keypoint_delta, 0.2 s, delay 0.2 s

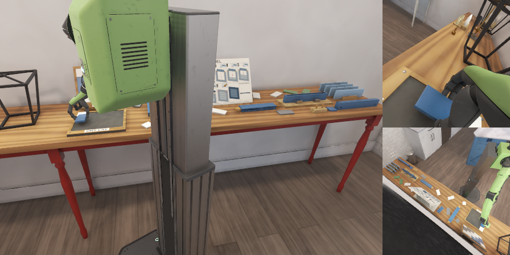R -589 583 1089, 7 100 -6, -97 5 -23, 45, tips 14 16 124, 24 76 125, 6 77 125, -10 43 55. Base. Camera 628, 1 51 86, 100 -2 0

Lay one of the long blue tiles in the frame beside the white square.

R503511498479502502508498509t501514498i499493499m500493499r500500500 B500500500
